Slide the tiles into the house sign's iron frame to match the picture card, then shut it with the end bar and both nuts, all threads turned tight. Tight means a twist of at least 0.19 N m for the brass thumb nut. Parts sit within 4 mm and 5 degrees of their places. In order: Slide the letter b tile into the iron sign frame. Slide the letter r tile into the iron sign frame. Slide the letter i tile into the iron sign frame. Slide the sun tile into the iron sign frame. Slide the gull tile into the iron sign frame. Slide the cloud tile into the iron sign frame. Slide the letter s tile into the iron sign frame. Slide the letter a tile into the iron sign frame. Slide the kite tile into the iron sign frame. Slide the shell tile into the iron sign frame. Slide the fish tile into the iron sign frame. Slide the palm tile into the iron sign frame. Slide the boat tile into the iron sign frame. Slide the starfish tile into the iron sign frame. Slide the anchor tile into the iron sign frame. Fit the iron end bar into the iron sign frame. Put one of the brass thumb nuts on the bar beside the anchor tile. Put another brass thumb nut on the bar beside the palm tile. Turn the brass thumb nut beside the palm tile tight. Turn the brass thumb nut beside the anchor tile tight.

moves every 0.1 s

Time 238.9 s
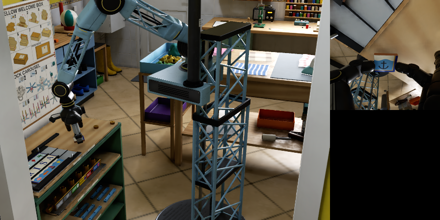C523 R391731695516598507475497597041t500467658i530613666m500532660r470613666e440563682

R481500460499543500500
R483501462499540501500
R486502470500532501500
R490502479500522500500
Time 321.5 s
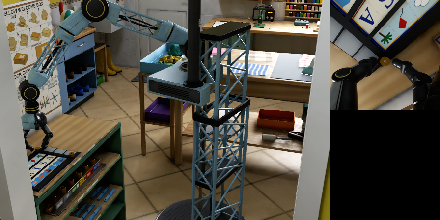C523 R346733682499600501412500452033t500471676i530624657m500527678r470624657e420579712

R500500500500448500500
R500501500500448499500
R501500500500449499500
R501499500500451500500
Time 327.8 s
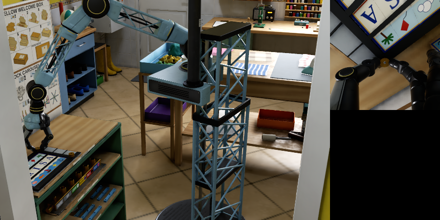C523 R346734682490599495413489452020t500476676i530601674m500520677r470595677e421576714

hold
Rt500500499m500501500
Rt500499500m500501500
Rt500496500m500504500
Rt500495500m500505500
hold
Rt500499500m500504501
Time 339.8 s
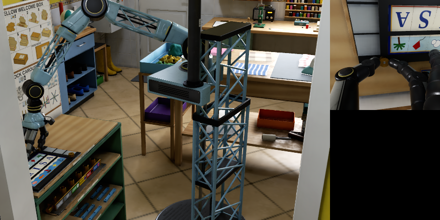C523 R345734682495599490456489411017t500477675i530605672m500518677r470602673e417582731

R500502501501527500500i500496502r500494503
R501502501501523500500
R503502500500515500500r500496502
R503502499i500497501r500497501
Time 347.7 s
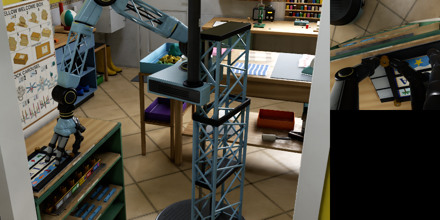C523 R389733666500600500431500427020t500477676i530601673m500519678r470608670e431562704

R500500501500558500500r500499500
R500499501500559501500r500500499
R501499500500559501500r500501499
R501499500500558500500r500497502
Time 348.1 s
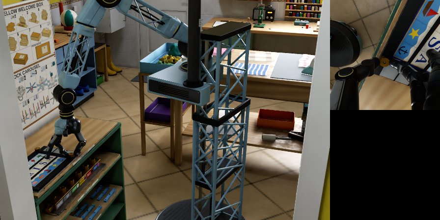C523 R388733667500600500400500506020t500477676i530600674m500519678r470607670e436561692

R501499500500558500500r500494503
R501500500500558500500r500495502
R501500500500558501500
R501499500500558501500r500498501
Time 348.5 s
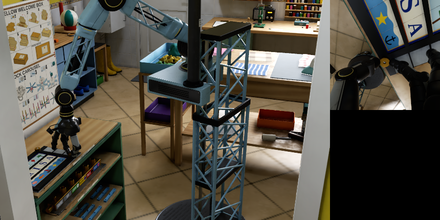C523 R389733667500600500440500580020t500477676i530600674m500519678r470602673e441562682

R501499500500559500500
R501500500500559500500
R500500499500557500500
R501499499500555500500
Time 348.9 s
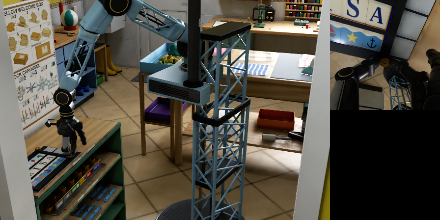C523 R389733667500600500523500597020t500477676i530600674m500520678r470600674e447564670

R500499499500554500500
R500500499500552500500
R500500499501551500500m500494498
R500500499501550500500t500501500m500497499
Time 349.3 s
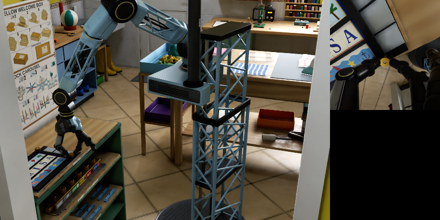C523 R389733667500600500585500553020t500477676i530600674m500520679r470600674e453568659

R500500499500549501500t500499500m500499500
R500500500500539501500m500500499
R500499501500520500500t500498500m500501500
Rt500498500
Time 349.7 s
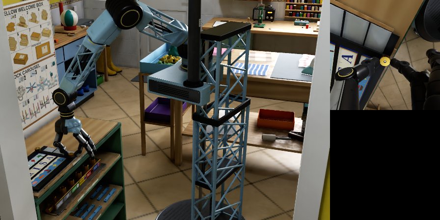C523 R389733666500600500600500501023t500476676i530600674m500522679r470600674e458571652

R500500501500500500500t500497500m500502500
Rt500496500m500504500
Rt500498500
R501500501500498500500i500507496m500504500r500507496
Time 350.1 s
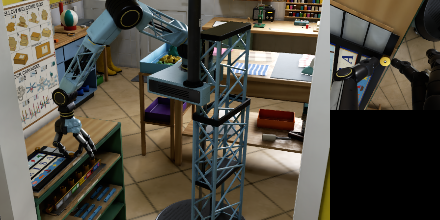C523 R389733666500600500600500501029t500473676i530600674m500525679r470600674e458571652

R501500501500484500500t500499500i500515491m500501499r500515491
R501500501500465500500i500516490r500518488
R499500501501454500500i500515490r500515489
R500499501501450500500i500512491r500511491
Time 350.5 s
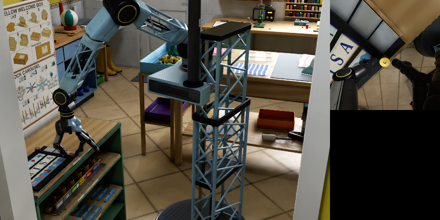C523 R389733667500600500591500542031t500472676i530616664m500526678r470617663e454569658

R500500500500449500500r500507494
R500499501500448500500i500505496r500505496
R500499501500446499500
R501500500500444499500
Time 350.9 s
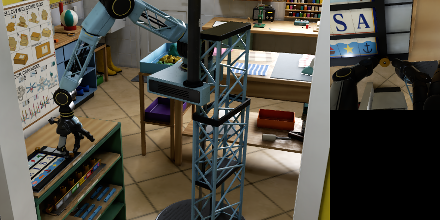C523 R389733667500600501535500594031t500472676i530624658m500526678r470624657e449564668

R500500500500443500500i500501499
R499499501500442500500
R500499501500442499500
R500500500500443499500i500502498
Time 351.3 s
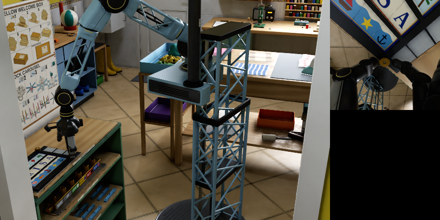C523 R389733667500600501451499587031t500472676i530623658m500526678r470625657e443562679

R500500500500443500500
R500499500500442500500
R500499500500442499500
R500500500500443499500
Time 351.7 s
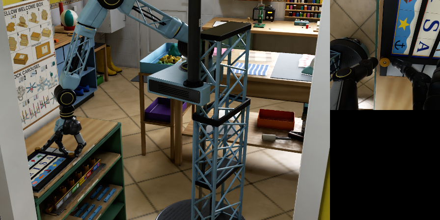C523 R389733667499600501402499520031t500472676i530623659m500526678r470625657e438561690

R500500500500443499500
R500500500500443499500
R500500500500443500500
R500500501499442500500
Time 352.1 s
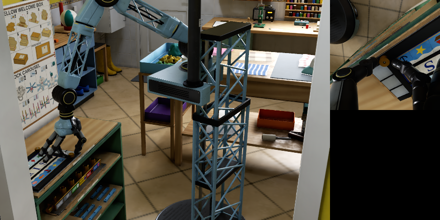C523 R388733666499600501421500439031t500472676i530623659m500526678r470625657e433562700

R501500500500442499500
R500500501500444499500
R501500500500445499500
R501500500500446500500
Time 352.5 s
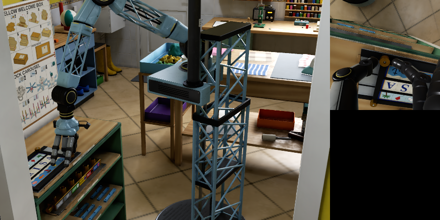C523 R389733666500600500494500400031t500472676i530623659m500526678r470625657e427565713

R501500500500447500500
R501500500500449500500
R500500501500450500500
R500500501500451500500
